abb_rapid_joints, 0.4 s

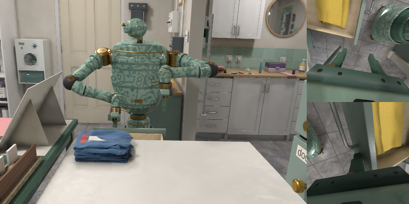R joints 71 37 -110 122 51 -92 39, 392 -135 730, 41 1 -91, 91 1 41, 0. L joints 92 43 -91 123 116 -107 24, 404 155 900, -1 1 -100, -100 0 1, 65. Torso joints 277. Base. Camera 1900 22 1346, -96 4 -26, 4 100 3
T_ROB_R: MoveAbsJ [70.8,37.2,-109.7,122.1,51.1,-92.1,38.6], vmax, fine, tool0;
T_ROB_R: g_MoveTo 0.0;
T_ROB_L: MoveAbsJ [92.5,42.8,-91.1,123.1,116.4,-107.1,24.3], vmax, fine, tool0;
T_ROB_L: g_MoveTo 65.2;
Set_torso [277.3];
Set_base [0.0,0.0,0.0];

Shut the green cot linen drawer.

T_ROB_R: MoveAbsJ [71.0,36.4,-108.6,117.5,45.6,-89.0,36.4], vmax, fine, tool0;
T_ROB_R: g_MoveTo 0.1;
T_ROB_L: MoveAbsJ [92.4,42.8,-91.0,123.0,116.4,-107.1,24.2], vmax, fine, tool0;
